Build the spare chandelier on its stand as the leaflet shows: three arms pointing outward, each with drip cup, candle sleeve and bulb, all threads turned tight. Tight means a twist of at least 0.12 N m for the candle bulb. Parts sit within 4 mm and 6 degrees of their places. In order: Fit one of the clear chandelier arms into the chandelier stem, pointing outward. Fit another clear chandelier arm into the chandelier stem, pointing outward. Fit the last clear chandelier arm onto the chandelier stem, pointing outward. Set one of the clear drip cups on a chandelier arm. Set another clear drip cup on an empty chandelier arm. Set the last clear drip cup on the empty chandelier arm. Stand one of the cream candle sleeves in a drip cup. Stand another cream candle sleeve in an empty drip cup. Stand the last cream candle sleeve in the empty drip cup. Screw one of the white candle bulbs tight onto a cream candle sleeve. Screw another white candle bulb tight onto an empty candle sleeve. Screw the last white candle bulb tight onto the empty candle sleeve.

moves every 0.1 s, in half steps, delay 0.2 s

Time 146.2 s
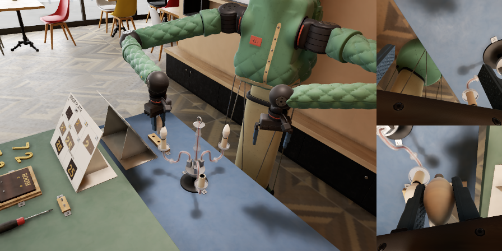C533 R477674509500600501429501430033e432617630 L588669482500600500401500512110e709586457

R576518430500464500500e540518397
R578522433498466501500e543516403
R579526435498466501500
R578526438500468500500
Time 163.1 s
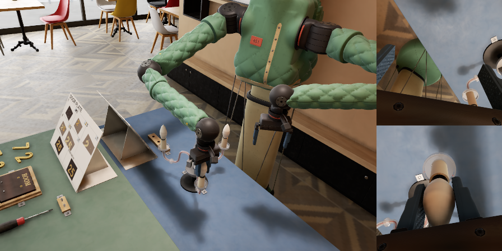C533 R523699469499600502410500457033e461636579 L589669482500600500401500512110e709586457

R499498503499604503500e521534498
R499496503499606503500
R499496503499602503500
R501498502499602503500e524534496
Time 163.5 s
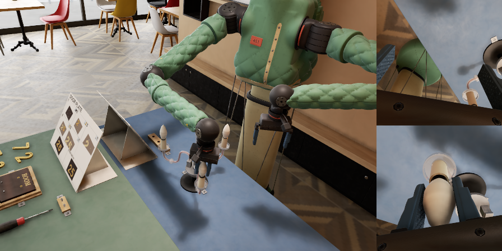C533 R523699469500600502403499526033e464643580 L589669482500600500401500512110e709586457

R499498503499606503500
R499498503499604503500
R502498504501604502500e531538495
R502498504501604502500
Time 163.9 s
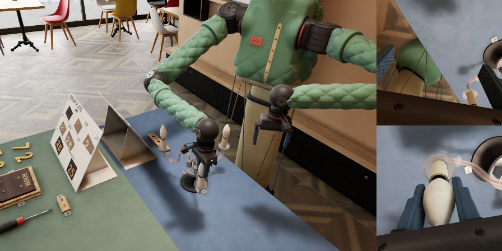C533 R523699469500600502460498592033e467651582 L589669482500600500401500512110e709586457

R499496503499602503500
R499496503499604503500e535538496
R500498504501598502511
R500498504501560502500
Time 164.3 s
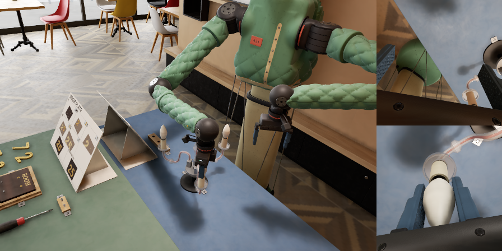C533 R523699469500600502528498596033e473661584 L589669482500600500401500512110e709586457

R500498504501520502500
R499496503
R501498502500492500500
R499496503499454498500
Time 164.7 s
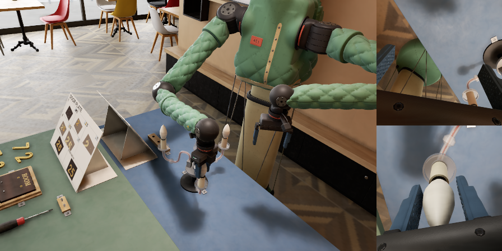C533 R523699469500600502569499573044e477666585 L589669482500600500401500512110e709586457

R499496503499414498500e476458484
R499496503499398498500
R499496503501396497500
R500496504501396497500e481456482
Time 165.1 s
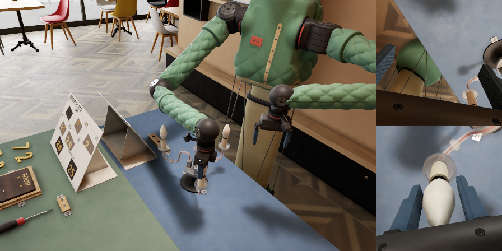C533 R523699469499600502530498595044e474661584 L589669482500600500401500512110e709586457

R500496504501396497500
R499496503499396498500
R501496502499394498500e488462481
R502496504501396497500
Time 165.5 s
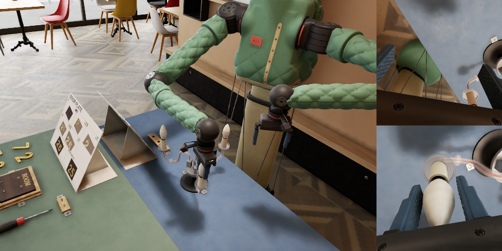C533 R523699469499600502452498587044e468652582 L589669482500600500401500512110e709586457

R499496503501394497500
R499496503501394497500e493464484
R499496503501394497500
R499496503501396497500
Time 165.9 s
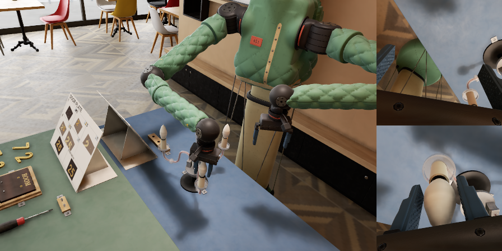C533 R523699469499600502403499525044e464644581 L589669482500600500401500512110e709586457

R500498504501394497500e497470484
R499496503499394498500
R502496504499394498500
R502496504501394497500
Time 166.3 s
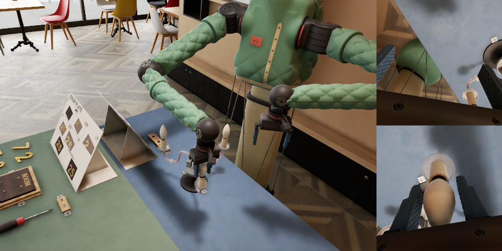C533 R523699469499600502410500456044e461636579 L589669482500600500401500512110e709586457

R499496503501394497500e501472482
R499496503499396498500
R499496503499394498500
R500498504501396497500e505478482
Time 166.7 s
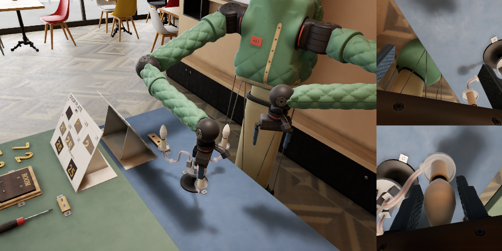C533 R523699469499600502480502402044e459630577 L589669482500600500401500512110e709586457

R501496502501394497500
R501496502499394498500
R500496504499394498500
R500496504501392497500e504478485
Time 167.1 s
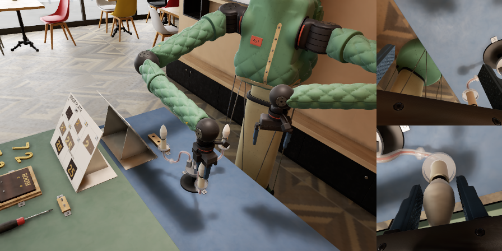C533 R523699469500600502557502418044e458624576 L589669482500600500401500512110e709586457

R499496503501402497500
R501496502499440498500
R502498504500482500500
hold
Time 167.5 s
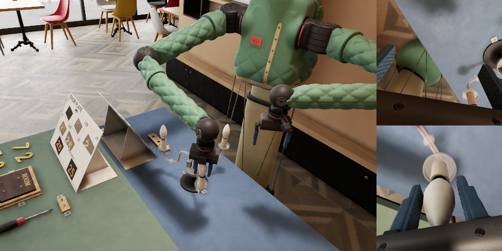C533 R523699469500600502598501479044e458619575 L589669482500600500401500512110e709586457

R499498503500500500500
hold
R499496503500500500483
hold
hold
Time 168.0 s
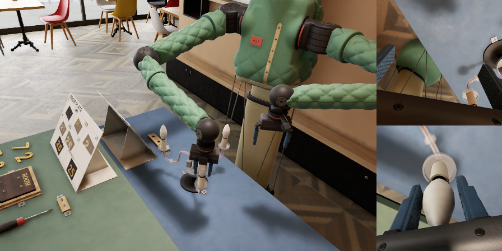C533 R523699469500600502598501482044e458618574 L589669482500600500401500512110e709586457

hold
R500498504498508501500
R500498504498544501500
R500498504498582501500
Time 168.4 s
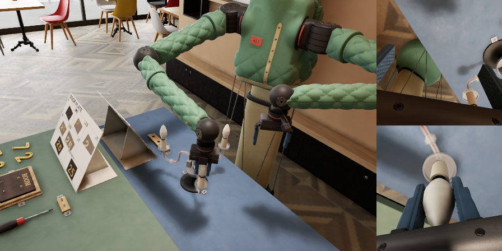C533 R523699469500600502598501482033e458618574 L589669482500600500401500512110e709586457

R500498504498600501500e511526495
R500498504499604503500
R499498503499602503500
R501500502498604501500e514528496
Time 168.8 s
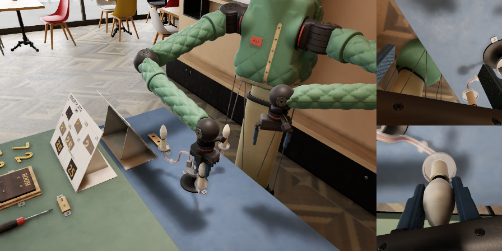C533 R523699469499600502570502428033e458622575 L589669482500600500401500512110e709586457

R501498502498602501500
R501498502498602501500
R501498502496602502500
R501498502497602503500e513528499
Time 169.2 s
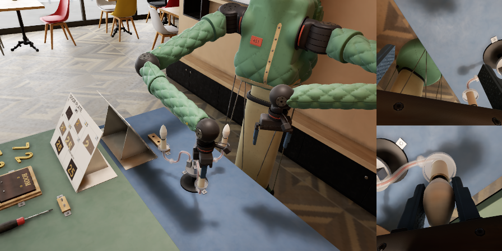C533 R523699469499600503497503400033e459626576 L589669482500600500401500512110e709586457

R501498502497604503500
R499498503497604503500
R499498503496604502500e515532500
R499498503497602503500
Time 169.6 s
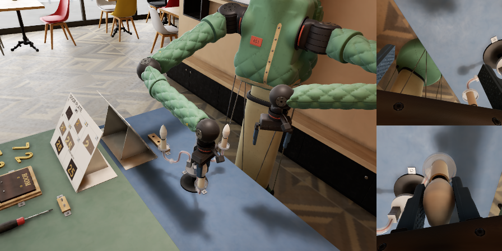C533 R523699469499600503427501432033e460633578 L589669482500600500401500512110e709586457

R499498503499604503500
R501498502499604503500
R499498503499602503500e519530498
R499498503499604503500
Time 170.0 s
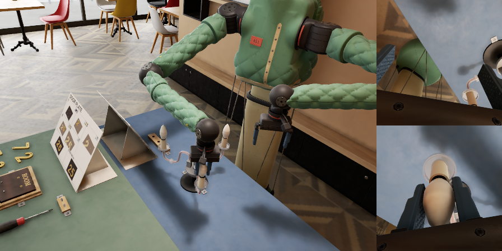C533 R523699469500600502400500504033e462640580 L589669482500600500401500512110e709586457

R499498503499602503500
R499498503499602503500
R499498503499602503500e524534496
R500498504501602502500
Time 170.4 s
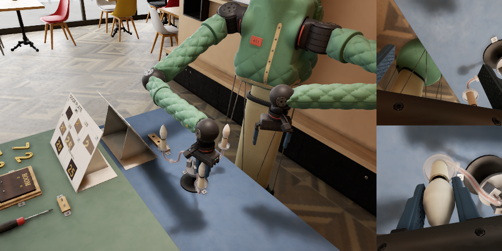C533 R523700469500600502426499567033e466648582 L589669482500600500401500512110e709586457

R500498504501602502500
R500498504501600502500e533536495
R499498503502574504500
R497498503501552502500
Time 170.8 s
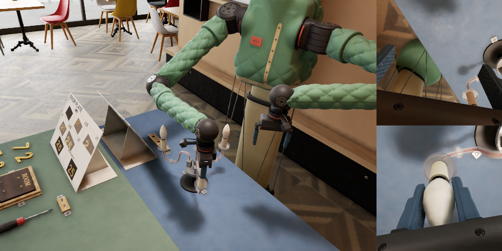C533 R523700469500600502496498600033e470656584 L589669482500600500401500512110e709586457

R497498503501540502500
R500498504501538502500
R499498503500538500500
R497498503500536500500e515508489
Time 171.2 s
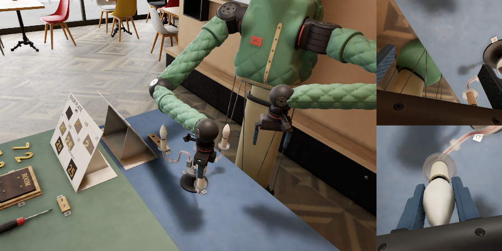C533 R522700469500600501540499592033e473661584 L589669482500600500401500512110e709586457

R497498503500524500500
hold
hold
R502500504500504500513
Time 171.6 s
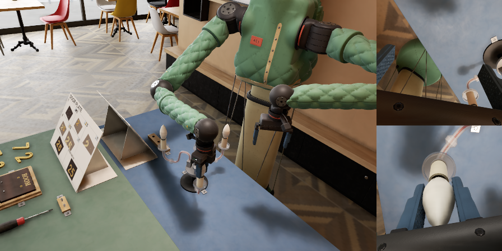C533 R522699469500600502560499580033e475663585 L589669482500600500401500512110e709586457

hold
hold
hold
R499494503
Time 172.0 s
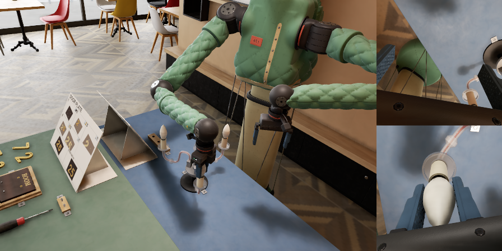C533 R522700469500600502560499580045e475664585 L589669482500600500401500512110e709586457

R499478503500500500500
R499460503
R501448502
R499442503
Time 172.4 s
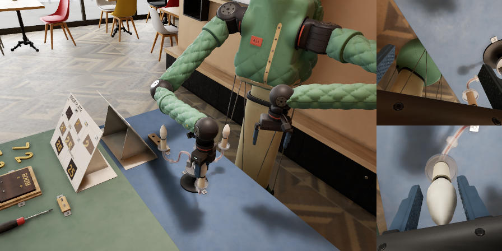C533 R522697469500600502561499579046e475663584 L589669482500600500401500512110e709586457

R492436506500498500500
R480434509500494500500e483466486
R453436516500482500500e463452501
R428442525500472500500e437428516
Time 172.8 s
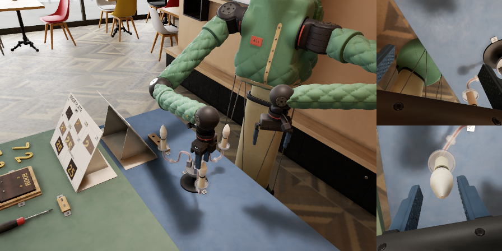C533 R521685469500600502560499580046e474660582 L589669482500600500401500512110e709586457

R413456531499470498500e421410530
R405468533499468498540e427416538
R400476531499466498540e445442539
R401482528500466500540e462466538
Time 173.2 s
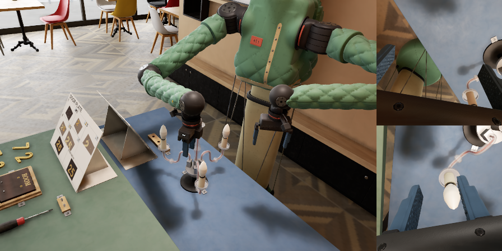C533 R505674474499600501543499590046e460645588 L588669482500600500401500512110e708586457

R402488525500468500540e468474538
R404490525499468498525
R402490525499468498500
R406490524500470500500
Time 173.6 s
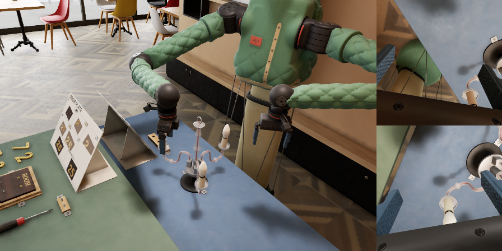C533 R486671479499600501521499598103e448635599 L589669482500600500401500512110e709586457

R416492522500478500500
R430494520498484501500
R450496515e492488508
R470496511500498500500
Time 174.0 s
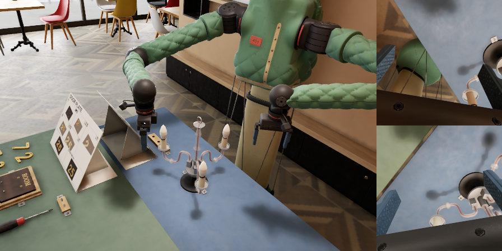C533 R463670484500600501498499600110e443630608 L589669482500600500401500512110e709586457

R484496507
hold
hold
hold
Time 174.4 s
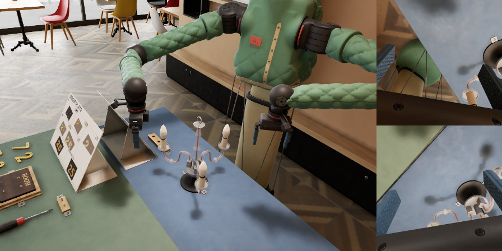C533 R457670486500600500495500600110e441628611 L589669482500600500401500512110e709586457

hold
hold
hold
hold
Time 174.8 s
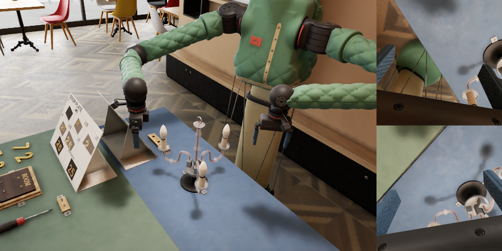C533 R457670486500600500495500600110e441628611 L589669482500600500401500512110e709586457

hold
hold
hold
hold
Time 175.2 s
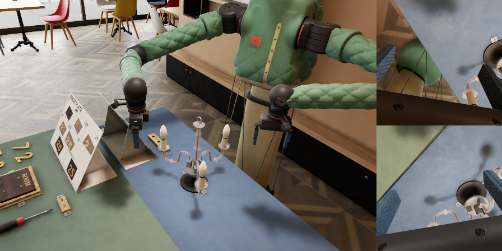C533 R457670486500600500495500600110e441628611 L589669482500600500401500512110e709586457

done
